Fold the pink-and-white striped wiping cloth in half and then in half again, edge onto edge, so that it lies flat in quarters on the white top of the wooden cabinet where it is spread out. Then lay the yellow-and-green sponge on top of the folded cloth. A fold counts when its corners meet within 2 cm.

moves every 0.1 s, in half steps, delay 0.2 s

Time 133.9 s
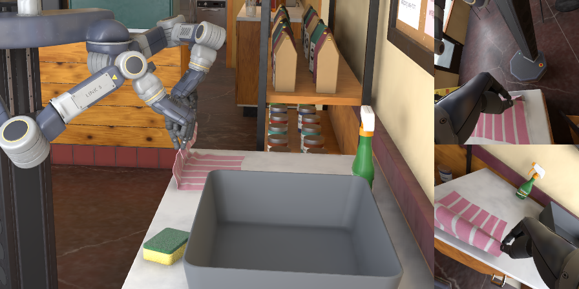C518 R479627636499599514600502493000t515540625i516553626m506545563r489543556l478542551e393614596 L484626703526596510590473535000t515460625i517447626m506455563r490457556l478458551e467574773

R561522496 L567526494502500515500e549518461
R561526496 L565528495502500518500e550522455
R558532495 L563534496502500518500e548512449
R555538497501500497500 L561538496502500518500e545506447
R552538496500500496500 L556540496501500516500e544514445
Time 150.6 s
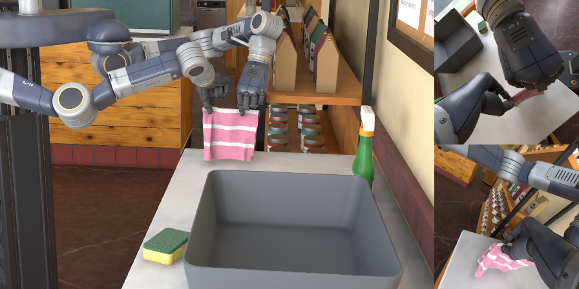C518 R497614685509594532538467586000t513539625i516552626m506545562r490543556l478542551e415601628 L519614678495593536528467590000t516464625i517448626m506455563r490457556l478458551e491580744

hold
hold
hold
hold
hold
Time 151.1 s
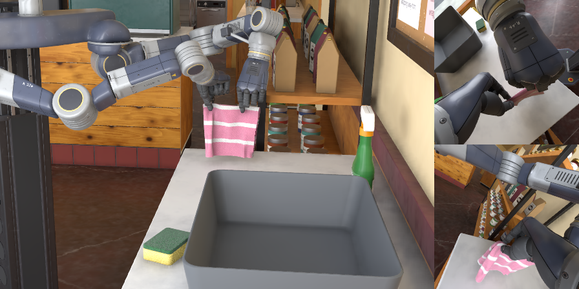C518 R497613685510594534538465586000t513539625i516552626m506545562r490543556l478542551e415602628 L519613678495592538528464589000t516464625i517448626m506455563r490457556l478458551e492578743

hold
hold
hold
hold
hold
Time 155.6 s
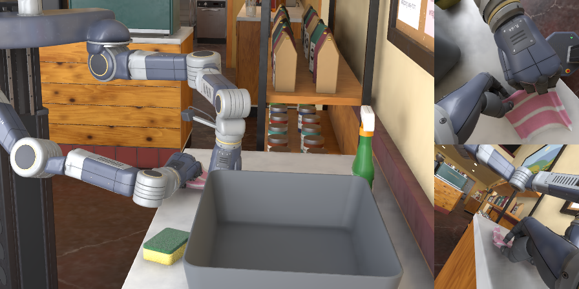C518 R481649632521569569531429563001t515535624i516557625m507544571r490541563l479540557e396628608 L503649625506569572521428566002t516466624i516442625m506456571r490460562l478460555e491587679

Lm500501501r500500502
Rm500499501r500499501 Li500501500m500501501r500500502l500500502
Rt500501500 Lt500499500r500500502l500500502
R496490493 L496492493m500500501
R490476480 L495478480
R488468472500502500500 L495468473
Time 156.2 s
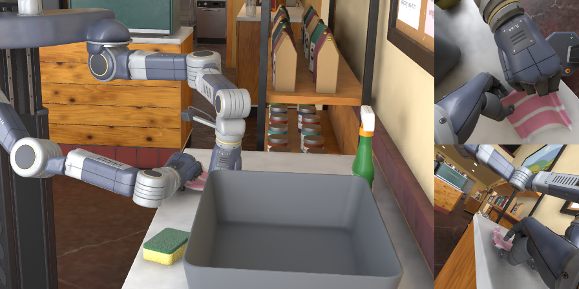C518 R481649632521569569531429562010t515529624i516564625m507543574r490540566l478539560e396628608 L503649625506569572521428566010t515471624i515436625m506456573r490460565l478461559e491587679

R488466472499506506500 L493466474497500502500
R489468471497512511500 L492470486492500502500
R491472470494520518500 L491476505488500503500
R493476466495526522500e468512475 L490480518483500503500
R494478459495528522500 L488484522484500505500
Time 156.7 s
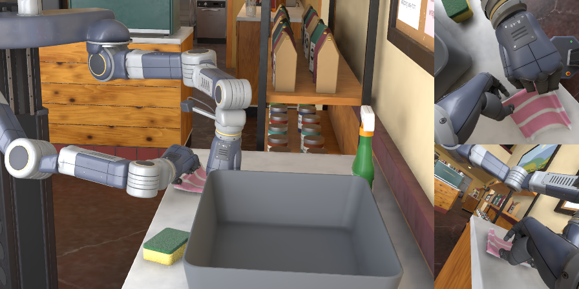C518 R479642624521571567538431562009t515529624i516564625m507543574r490540566l478539560e393627605 L502642618505571570522430568010t515470624i515436625m506456574r490460566l478461559e488585674

R493482450495526522500t500491500i500509500 L485486521484500505500t500510500i500490500
R493484443494526520500t500482500i500517500 L485488521484500505500t500518500i500482500e518496552
R494482440494528520500t500476500i499524500 L484490524484500505500t500525500i500475500
R493484439494530520500t500478500i499522500 L483492527484500505500t500527500i500474500
R493484439493530519500 L481492526484500505500t500525499i500476499
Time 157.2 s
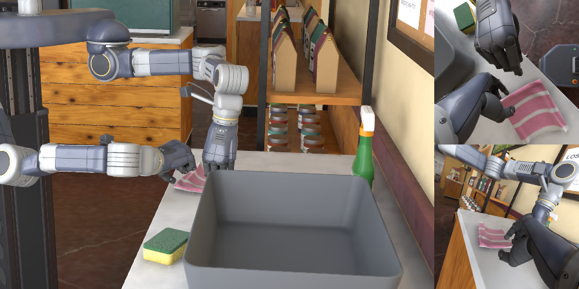C518 R478637611521579558565445552021t515522624i516572625m507543574r490540566l478539560e385629598 L499638623503581559525443578022t515479624i515427625m506456574r490460566l478461559e495583689

R493486436493528516500t500493500 L481492526484498505500t500517498i500485498
R494486433493530516500 L482492528484500505500
R493488431493530516500 L482496528484500505500
R491488433493530516500 L482496528484500505500t500501500e504514552
R491490433493532516500 L482496528484500505500e502514553
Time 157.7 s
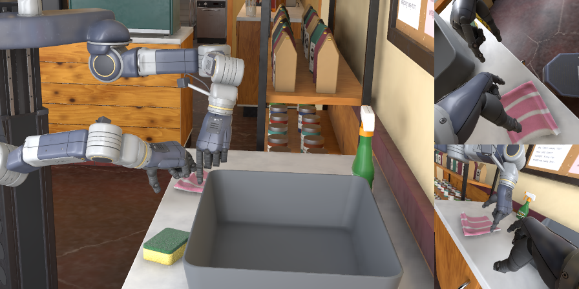C518 R477634593521586547586461533054t515499624i515594626m507543574r490540566l478539560e381626592 L494637630499589546527456586071t515511623i515395624m506456574r490460566l478461559e498586705

R493488431494532513500 L482498528484500505500e501516551
R493492431493532511500 L482500528484500505500
R494492433493532511500 L482500528484500505500
R494492433493532511500e491472482 L482500528483500503500
R492494434493532511500 L482502528483500503500
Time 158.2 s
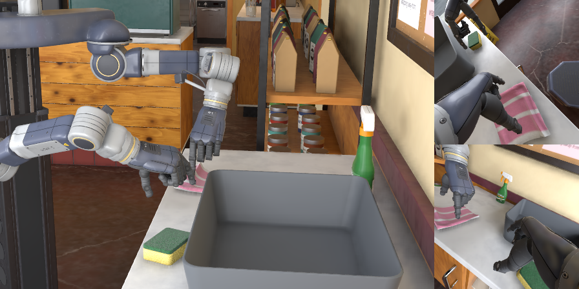C518 R476632573521591535597475507054t515499625i515594626m507543574r490540566l478539560e378620587 L490637637495595531528471591072t515513623i515394624m506456574r490460566l478461559e499590720

R491496435492534510500 L482502528484500505500
R493498439494534509500 L482504525484500505500
R495498442493532507500 L484508524484500505500
R495500449493532507500 L486510523486500504500e482526539
R495504458494530506500 L488508519488500503500
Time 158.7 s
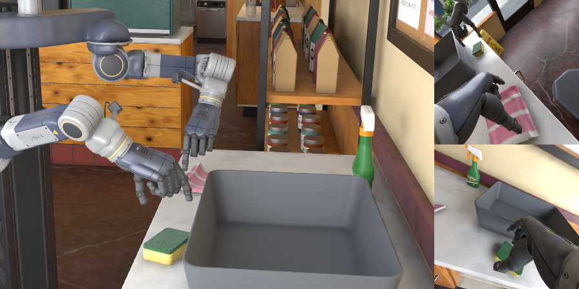C518 R474631554521595523596485478054t515499625i515594626m507543574r490540566l478539560e376614583 L485638643491598516529487595072t515512623i515394624m506456574r490460566l478461559e495598735

R495506468495524503500 L490510513489500502500
R495510477495516503500 L492512510492500502500
R497510488497508502500 L494510506
R498504497 L497504502498500501500
hold
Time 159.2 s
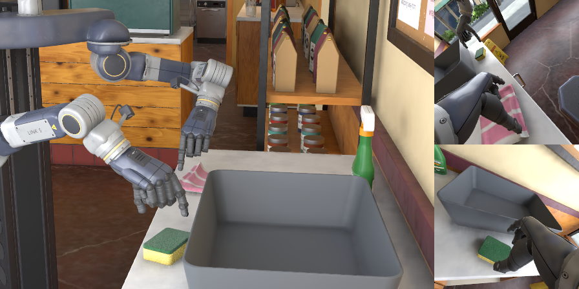C518 R474632543520597513589488456054t515499625i515594626m507543574r490540566l478539560e375612582 L482641647488599505529499596072t515512623i515394624m506456574r490460566l478461559e490605744

hold
hold
R496508500503500498500 L500504500500502500500
R496520498507500496500 L502512499500506500500
R496530498507500493500 L502518499500506500500
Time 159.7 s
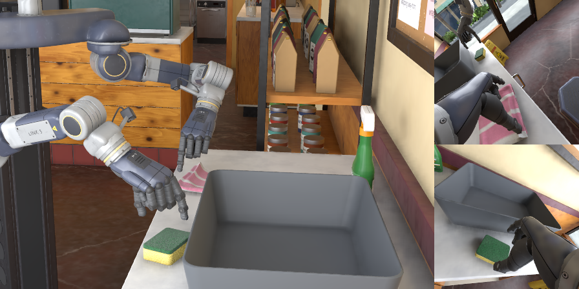C518 R474633543520597513589488455054t515499625i515594626m507543574r490540566l478539560e375613582 L482641647488599504530500596072t515512623i515394624m506456574r490460566l478461559e490606744

R500536500507500493500 L500522500500506500500
R501540502507500496500 L500526500
R503542505 L500526500500504500500
R505538509501500497500 L500524500
R505532509 L498522501e499504498
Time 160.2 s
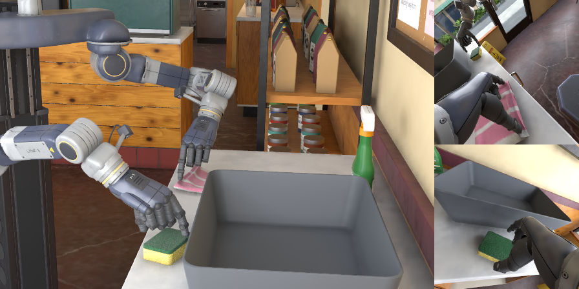C518 R474643542524595519588487454054t515499625i515594626m507543574r490540566l478539560e375617584 L483648647487599505534500594072t515512623i515394624m506456574r490460566l478461559e489610743

R504524507 L498516501
R503516505 L498510501
R500508504
hold
hold
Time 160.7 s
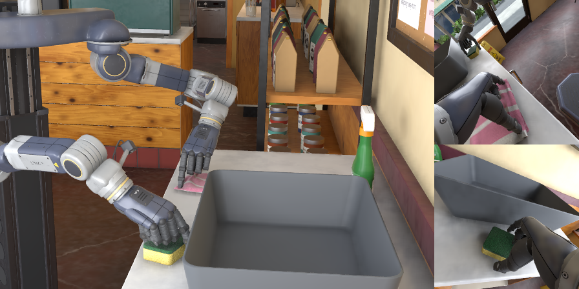C518 R476650544525595520588486454054t515499625i515594626m507543574r490540566l478539560e375621586 L483652647487599505535500594073t515513623i515395624m506456574r490460566l478461559e489611743

Lt501498501
hold
Rt500501500i500499500
Rt500509500i500491500 L500492504495500496500
Rt500511500i500489500 L504476507491498489500
Rt500511500i500489500 L516462514488498484500
Rt500510500i500489500 L527454521485498479500
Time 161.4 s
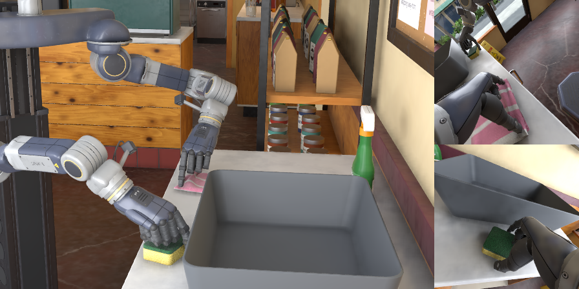C518 R476650544525595519588486454047t515504625i515589626m507543574r490540566l478539560e375621586 L484651647490599503535500594072t516512623i515395624m506456574r490460566l478461559e489611744

Rt500501500i500499500 L540452527483496475500t500501500
Rt500507499i501492499m500500499r500501499l501500499 L551452534480496475500e472498546
Rt501515498i502485498m500500497r500500497l501500497 L561456538479496473500e467504546
Rt501518498i502482498 L566462539478496471500e465512538
Rt501518498i502482498m500500497r500500497l501500497 L567468541480496472500
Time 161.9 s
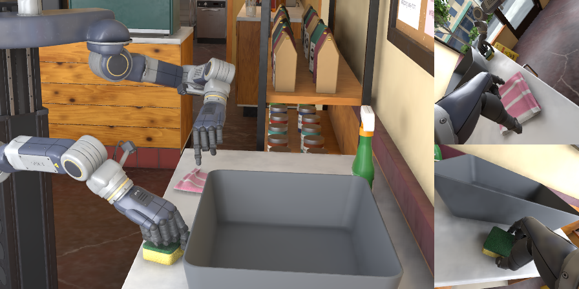C518 R476650544525595519588486454036t515511624i515581625m507543573r490540565l479539559e375621586 L496639653511599487533508594072t515512623i515395624m506456574r490460566l478461559e483610754

Rt501517497i501484497m500500497r500500497l501501497 L570472541479496473500
Rt501516497i501485497m500500497 L571478543479498473500
Rt501511498i501490498m500500497r500500497l500500498 L570484541479498473500e464536515
Rt500507499i501494499m500500497r500501497l500500498 L569492540478496471500e466538507
Rt500504500i500496500m500500497 L566498539478496471500e465546500
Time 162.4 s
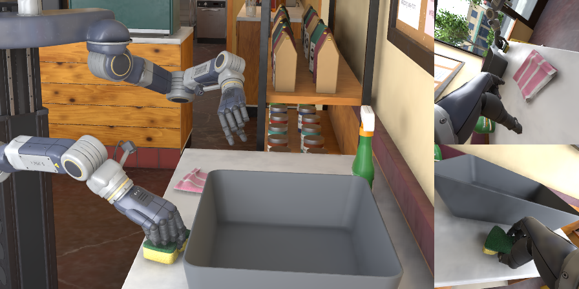C518 R476650544525595519588486454018t516523623i515569625m507543568r490540560l479540555e375621586 L517631664537588469533519592072t515512623i515395624m506456574r490460566l478461559e472617763

Rt500503500i500497500m500501498l500501499 L556506534480496475500
Rt500503500i500497500m500501500r500501500 L543514528484496477500
Rt500503500m500500502r500501502l500501501 L528524518488498484500
Rm500500503r500500503l500500502 L515528509494500490500
Ri500496499m500500503r500500503l500499503 L507520503497500495500
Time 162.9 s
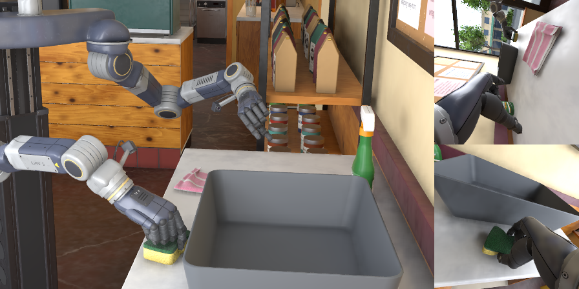C518 R476650544525595519588486454025t515519624i515573626m507544566r490541558l479540553e375621586 L533632673556570455536528589072t515512623i515395624m506456574r490460566l478461559e462630763

Rt500505499m500500503r500499503
Rm500500503l501500502
Rt500505500r500500502l501500502
Rt500505500m500500502
Ri501495500r500500501
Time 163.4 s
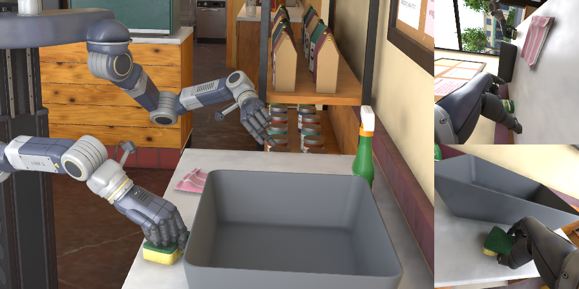C518 R476650544525595519588486454028t515517624i514575625m507544570r490540562l479540556e375621586 L535636673558567454537529588072t515512623i515395624m506456574r490460566l478461559e459635761

Rr500500501l500500501
L497498502
Rm500500501
hold
L497498499
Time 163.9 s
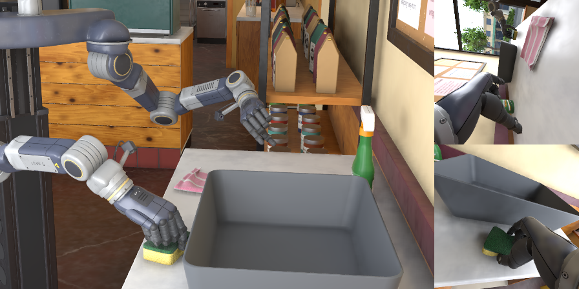C518 R476650544525595519588486454029t515516625i515576626m507544572r490541564l479540558e375621586 L535636673558567454537529588072t515512623i515395624m506456574r490460566l478461559e459634761

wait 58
L501498497501506497500
L504500491503512493500
L512500481505518492500
L521502469505522492500
L528502457505526490500e560472468
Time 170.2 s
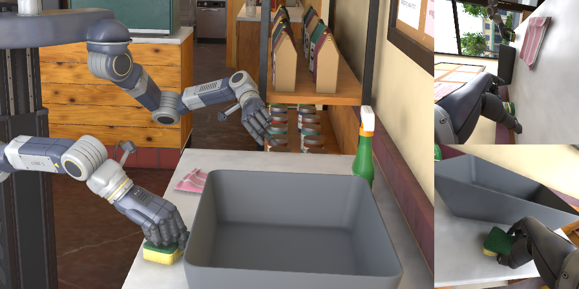C518 R476650544525595519588486454029t514516625i515576626m507544573r490541564l479540558e375621586 L536636672557566451543527586072t515512623i515395624m506456574r490460566l478461559e461634760

L534504449504528488500e565468460
L538504444505528485500e566468447
L539506441504528483500e563470438
L537506442502526485500e558468434
L535504446502524485500
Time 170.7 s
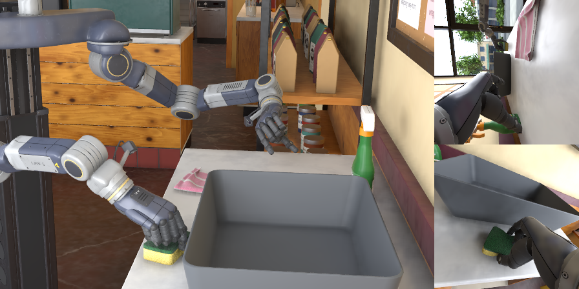C518 R476650544525595519588486454029t514516625i515576626m507544573r490541564l479540558e375621586 L546637658550563440566517573072t515512623i515395624m506456574r490460566l478461559e477627750

L530502453502522485500
L524502462503520486500
L515500474503514489500
L508500483500510493500
L503498493
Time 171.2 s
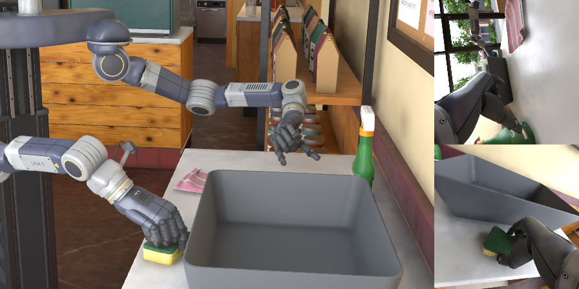C518 R476650544525595519588486454029t515516625i515576626m507544573r490541564l479540558e375621586 L555639645544558431582506557072t515512623i515395624m506456574r490460566l478461559e490618732

hold
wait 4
L497498499
hold
hold
hold
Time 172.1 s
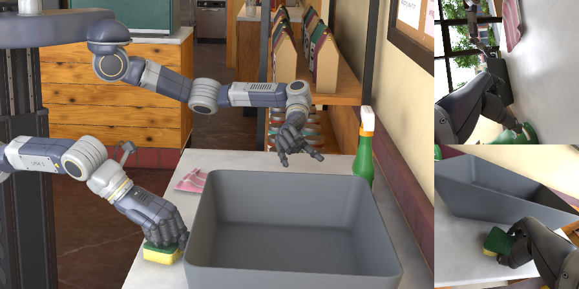C518 R476650544525595519588486454029t514516625i515576626m507544573r490541564l479540558e375621586 L556639643543557430583504555072t515512623i515395624m506456574r490460566l478461559e492617729

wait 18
R491482508 L497498502501498497500
R485466518 L495498503500498496500
R488458538500498500500e483500492 L494498509497496495500
R493458558500496500500 L494496513496494493500
R501460574500494500500 L494496518496492493500
R507466587501494502500 L494496520496492493500
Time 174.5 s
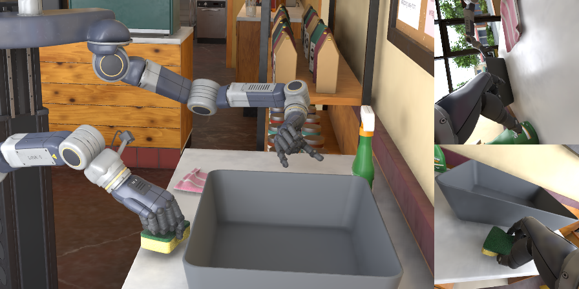C518 R475645548525595519588486455029t514516625i515576626m507544573r490541564l479540558e372622585 L556639644546555430583502556072t515512623i515395624m506456574r490460566l478461559e491618731

R514472595501494502500 L493494523496492493500
R518478597500494500500 L493494523496492493500e486510527
R519482599500494500500 L493496523498494492500
R520486601500494500500 L493496523496494493500
R521490600502494499500 L492496521497494495500
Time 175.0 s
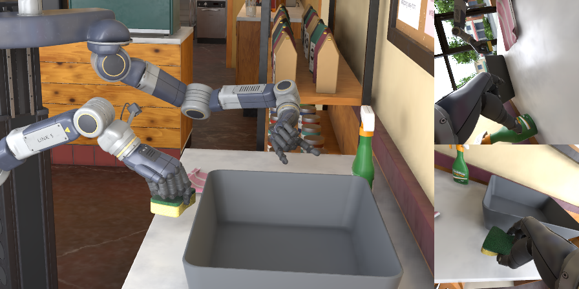C518 R478636572524595520590486459029t514516625i515576626m507544573r490541564l479540558e373625587 L555638649555549432578500563072t515512623i515395624m506456574r490460566l478461559e486623738

R523494599502494499500e527500517 L493494523497494495500
R523496599500494500500e529496517 L493496523496494493500
R523498599500494500500e534498521 L495496522496494493500
R524502600e536500525 L493494523496494493500
R525506597500496500500 L493494523496494493500
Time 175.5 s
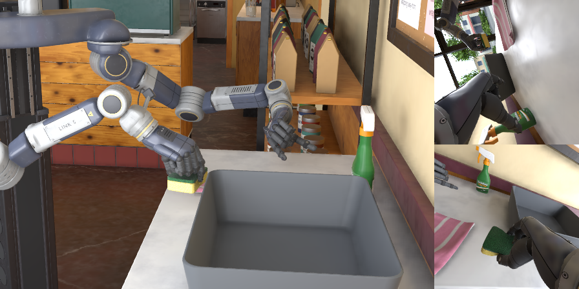C518 R485634599523595522592486464029t514516625i515576626m507544573r490541564l479540558e379626591 L554637656561544434574497567072t515512623i515395624m506456574r490460566l478461559e480627744

R525510597500494500500 L493494523496494493500
R525516595502494499500 L493496523496494493500
R524522589502494499500 L494496520496494493500
R520526579500494500500 L494496518494494494500
R515530563 L495496515496494493500
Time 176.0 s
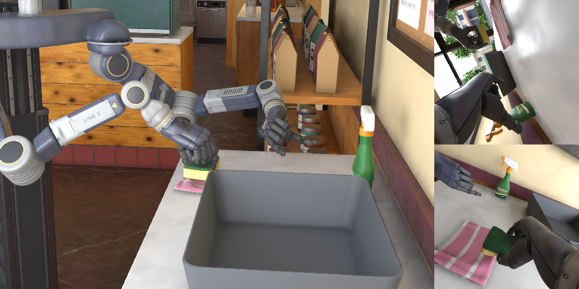C518 R492637626521595523594486469029t514516625i515576626m507544573r490541564l479540558e389627600 L553636662568537436570495571072t515512623i515395624m506456574r490460566l478461559e474632748

R512534547e510506520 L495498510497496495500
R505532527 L497498507498498497500
R500526512 L497498502
R498516504
hold
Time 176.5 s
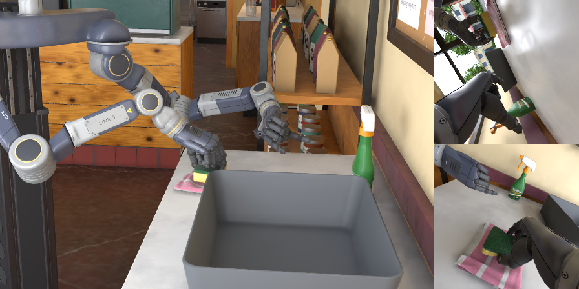C518 R497645642521595524595487471029t514516625i515576626m507544573r490541564l479540558e394628606 L553635666572532438566495575072t515512623i515395624m506456574r490460566l478461559e470635750

hold
hold
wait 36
R498500501
R498504501
R497510502t500505499r500500501
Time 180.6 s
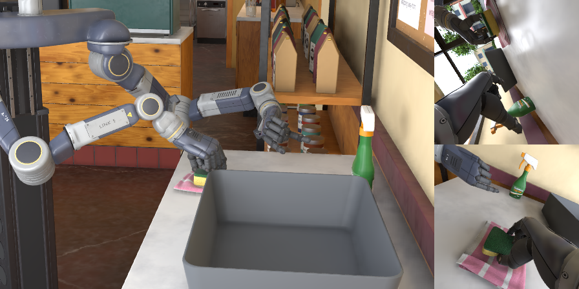C518 R497647642521595524595487471029t514516625i515576626m507544573r490541564l479540558e393629607 L553635666572531438566495575072t515512623i515395624m506456574r490460566l478461559e470635750

R496508500t501500500i500499500l500500501
Rt500492500i500509500m500500501
Rt500487500i500515500m500500502r500499501
Rt500488499i500514499
Ri501509499
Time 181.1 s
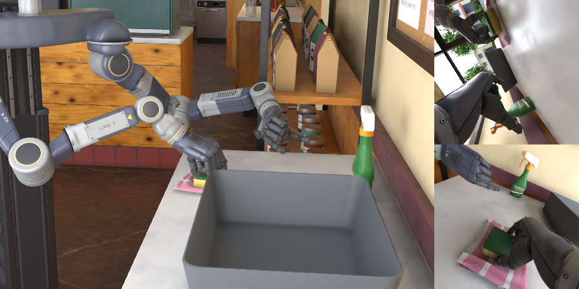C518 R497649642521595524595487471038t515510625i514583626m507544573r490541565l479539559e393630607 L553635666572531438566495575072t515512623i515395624m506456574r490460566l478461559e470635750

Rt501497499i501503499
Rt500499500i500499500
Ri500499500
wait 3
R497496499
R492480495
R489464490
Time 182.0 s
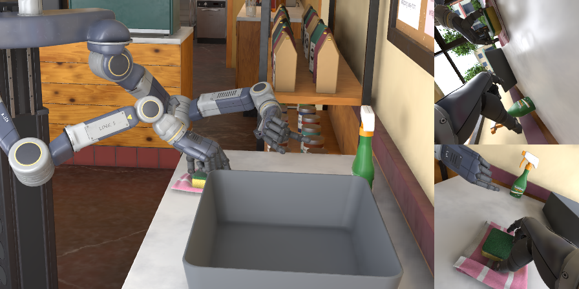C518 R497649642521595524595487471052t515501624i515592625m507544575r490540566l479540559e393630607 L553635666572531438566495575072t515512623i515395624m506456574r490460566l478461559e470635750

R487448482
R485436479
R483424473
R482420471e508458474
R485426472
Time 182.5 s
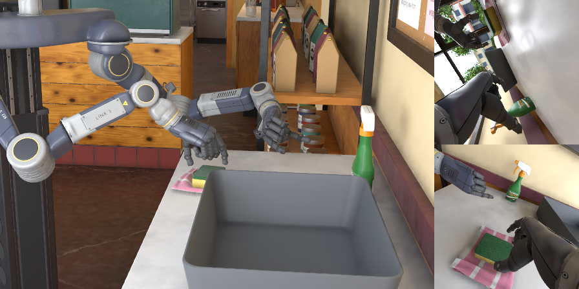C518 R494636638521595524595486471052t515501624i515592625m507544575r490540566l479540559e393627604 L553635666572531438566495575072t515512623i515395624m506456574r490460566l478461559e470635750

R488436477
R492446486
R493458493
R493478497
hold
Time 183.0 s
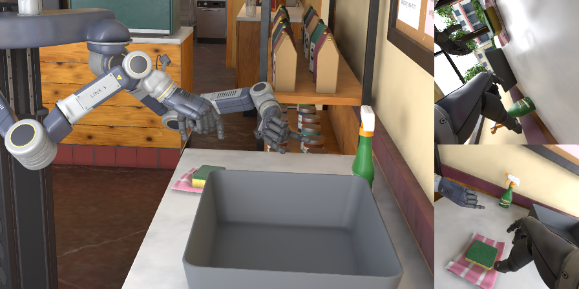C518 R492619632521595524595486471052t515501624i515592625m507544575r490540566l479540559e395617600 L553635666572531438566495575072t515512623i515395624m506456574r490460566l478461559e470635750

hold
hold
R498498501
hold
hold
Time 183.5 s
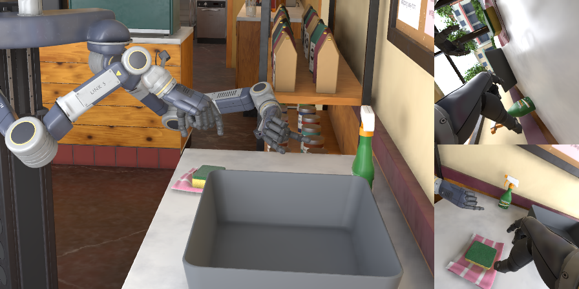C518 R492617632521595524595487471052t515501624i515592625m507544575r490540566l479540559e396616599 L553635666572531438566495575072t515512623i515395624m506456574r490460566l478461559e470635750

hold
hold
hold
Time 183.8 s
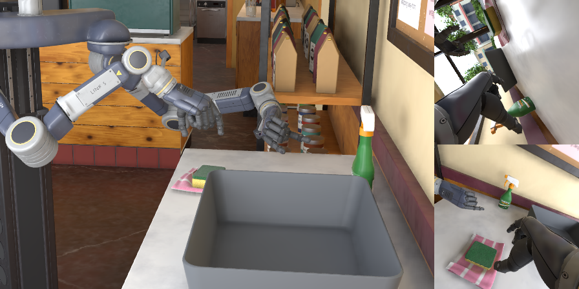C518 R492617632521595524595487471052t515501624i515592625m507544575r490540566l479540559e396616599 L553635666572531438566495575072t515512623i515395624m506456574r490460566l478461559e470635750

hold
hold
hold
hold
hold
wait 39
done
